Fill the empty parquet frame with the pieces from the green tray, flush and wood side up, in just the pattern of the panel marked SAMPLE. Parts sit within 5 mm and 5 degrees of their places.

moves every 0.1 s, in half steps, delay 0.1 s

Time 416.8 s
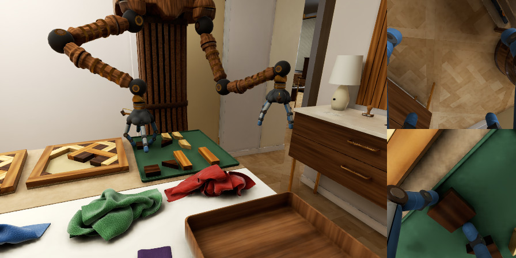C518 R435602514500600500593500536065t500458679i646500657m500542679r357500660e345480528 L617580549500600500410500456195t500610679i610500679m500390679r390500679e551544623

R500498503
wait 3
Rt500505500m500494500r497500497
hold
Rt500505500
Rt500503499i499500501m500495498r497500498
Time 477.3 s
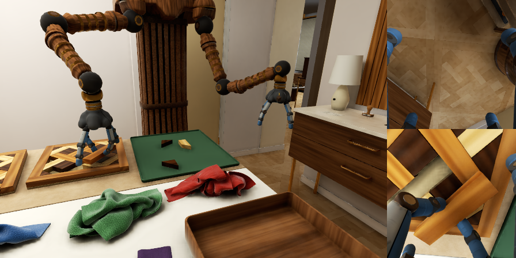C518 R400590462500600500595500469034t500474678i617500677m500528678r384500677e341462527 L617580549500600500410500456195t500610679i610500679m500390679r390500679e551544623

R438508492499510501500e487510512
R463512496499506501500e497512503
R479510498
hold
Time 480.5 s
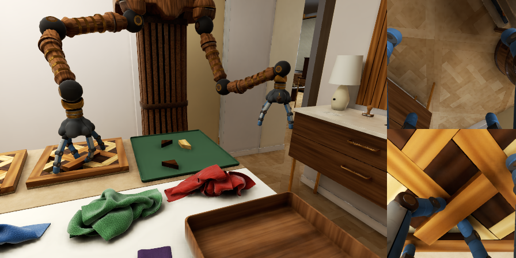C518 R384597460500600500592500461034t500474678i616500677m500528678r384500677e336466532 L617580549500600500410500457195t500610679i610500679m500390679r390500679e551544623

Rt500507496i499500500m501488494
R501498501t500502499i499500500m500496498
Rt500499500i501500500m500501500
Rt500499500i501500500m500502500
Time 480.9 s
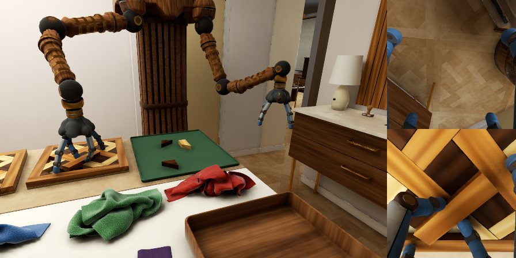C518 R384597460500600500592500461035t500473678i615500677m500528678r384500677e336466532 L617580549500600500410500456195t500610679i610500679m500390679r390500679e551544623

R501492504t500498500m500502500
R501486504t500498500m500502500
R501482504t500495500i513500493m500503500r486500493
R508480509i520500488r481500489
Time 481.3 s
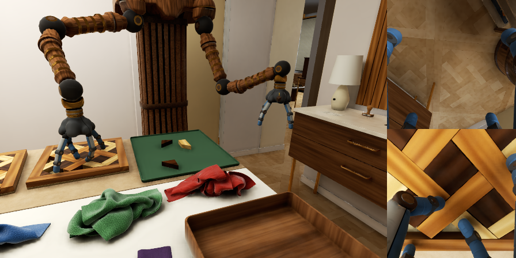C518 R384596461500600500592500461040t500471679i617500677m500530678r384500677e336466532 L617580549500600500410500456195t500610679i610500679m500390679r390500679e551544623

R519480515500502500500i521500487m500502500r481500489
R536482527500504500500i515500490r485500489
R549486539500504500500i511500491r487500490e506488492
R566490554500506500500i507500494e510488488
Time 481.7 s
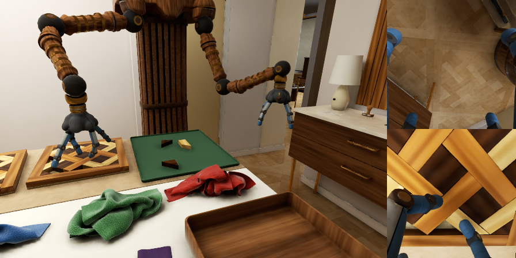C518 R388593464500600500591500459046t500467679i638500664m500533678r364500666e335463532 L617580549500600500410500456195t500610679i610500679m500390679r390500679e551544623

R578494562500508500500r494500495e513496488
R583496567500508500500i505500496e518506487
R586498570501508499500e521508484
R588498569501508499500r499500499e529514479
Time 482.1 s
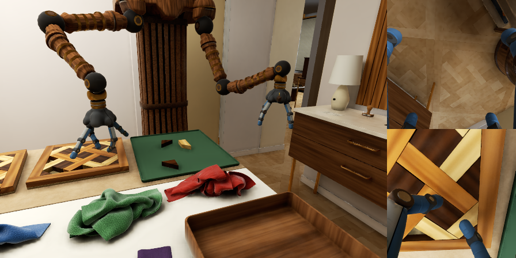C518 R407591479500600500589500454046t500467679i644500659m500533678r355500658e338461529 L617580549500600500410500456195t500610679i610500679m500390679r390500679e551544623

R586498568500506500500e529514479
R585498569500506500500e534520477
R586498570501508499500e538524476
R586498570501508499500
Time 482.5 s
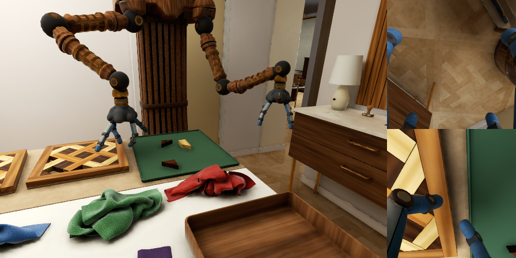C518 R424591492500600499586500449046t500467679i646500658m500533678r354500658e343464526 L617580549500600500410500456195t500610679i610500679m500390679r390500679e551544623

R585498569500508500500
R586498568500508500500
R586498568500508500500e558536474
R579502566501506499500e559532476
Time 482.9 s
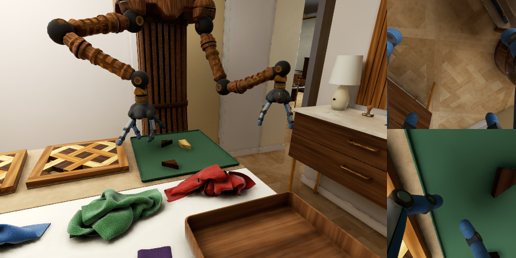C518 R443591507500600499582500443046t500467679i646500658m500533678r354500657e352471521 L617580549500600500410500456195t500610679i610500679m500390679r390500679e551544623

R572504558501506499500e558534480
R559508549500506500500
R545510537500504500500
R527512524
